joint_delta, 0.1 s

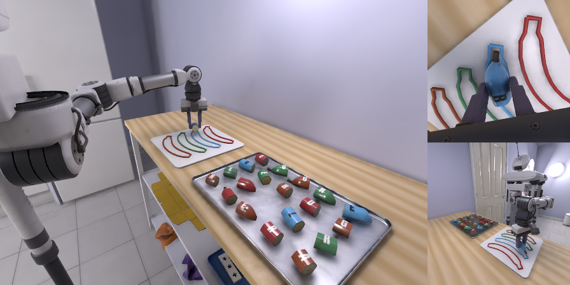R joints -76 94 83 85 86 97 102, 720 315 53, 0 0 -100, 93 -37 0, 32. Torso joints 569. Base. Camera 326 -458 379, 49 76 -43, 84 -55 -2

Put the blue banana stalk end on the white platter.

R497489511508510488497499 B500500500
